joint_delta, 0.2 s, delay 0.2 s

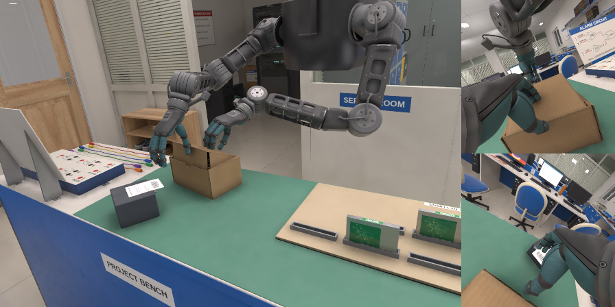R joints 62 10 -59 61 36 -64 35, 714 -23 145, -1 6 -100, 98 18 0, 81, tips 16 -2 124, 21 94 125, 4 94 125, -13 95 121. L joints 25 9 -57 103 152 72 -105, 548 -53 125, 47 -17 -86, -88 -17 -45, 51, tips 15 -14 125, 21 -79 126, 4 -80 125, -13 -81 121. Torso joints 382. Base. Camera 1102 745 465, -57 -74 -36, -76 64 -10

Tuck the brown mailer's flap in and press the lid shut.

R511528494565530438521499t499500501i500500500m500500500r500500500 L505494513489535502488501t500500500i500500500m499498501r500501500 B500500500
